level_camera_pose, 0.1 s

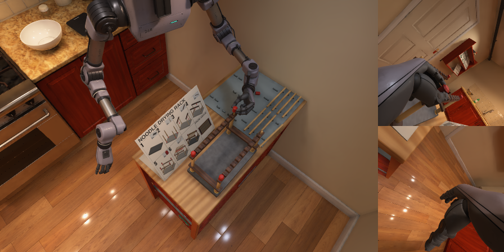R -445 1158 480, -60 79 13, 36 41 -84, 96, tips 15 -12 123, 26 105 124, 5 106 125, -16 106 122, -40 102 103. L 230 947 657, -82 0 -57, -57 0 82, 15, tips 15 -31 125, 22 -61 125, 5 -60 125, -12 -43 55, -28 -40 51. Base. Camera 1204, 0 86 51, 100 0 0
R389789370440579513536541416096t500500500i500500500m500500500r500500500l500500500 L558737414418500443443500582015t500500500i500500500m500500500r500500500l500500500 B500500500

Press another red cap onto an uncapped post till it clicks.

L558737414418500443443500582000t505467486i499518493m500515492r500501501
